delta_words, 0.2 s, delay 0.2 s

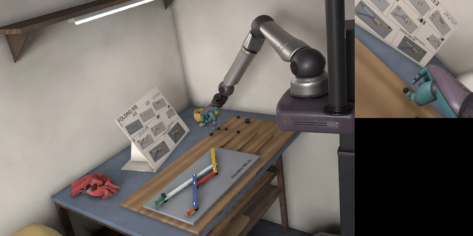R 11 844 1832, -1 100 -1, -87 0 49, 12, tips 15 28 125, 15 66 126, 6 44 74, -9 40 66, -21 39 59. Base. Camera 1661, -7 38 92, 98 18 0

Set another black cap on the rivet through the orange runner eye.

R left 1 down 1 near 1 tipaway 0 close 1t500500500i500500500m500500500r500500500l500500500 B500500500
